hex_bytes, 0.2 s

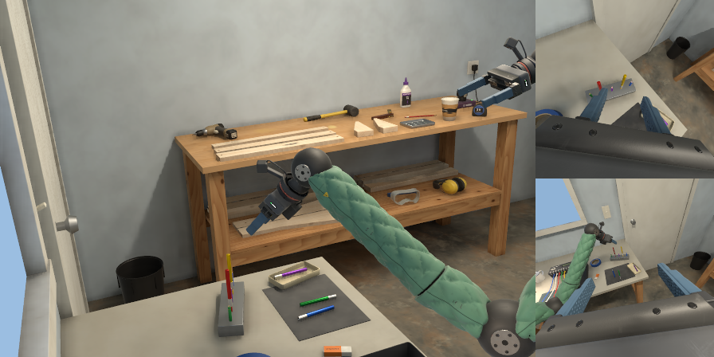R 509 287 1354, -93 35 -13, -17 -6 98, 110. L -53 522 1168, -60 74 31, 47 0 88, 59. Camera 767, -2 33 94, 100 6 0

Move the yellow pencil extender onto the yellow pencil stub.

done
